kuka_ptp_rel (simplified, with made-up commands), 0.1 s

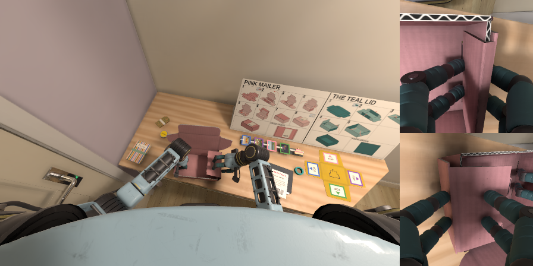R joints -17 -5 -1 104 27 -84 -86, 333 -95 80, 6 53 -84, 9 84 54, 39, tips 18 -27 131, 19 28 131, -19 27 131, -19 -27 131. L joints 6 9 -41 82 2 -87 -56, 359 114 22, 2 18 -98, 9 98 18, 3, tips 19 12 129, 19 -8 128, -19 -8 128, -19 12 129. Torso joints 872. Base. Head 0 60. Camera 116 -2 775, 50 0 -87, 0 -100 0

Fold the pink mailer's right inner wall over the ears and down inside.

R: PTP_REL {A1 0.62, A2 -0.78, A3 -2.34, A4 -0.19, A5 -5.55, A6 -0.78, A7 2.55}
R: GRIP(37.9)
L: PTP_REL {A1 -0.02, A2 0.02, A3 0.01, A4 0.08, A5 0.01, A6 -0.06, A7 -0.01}
L: GRIP(0.0)
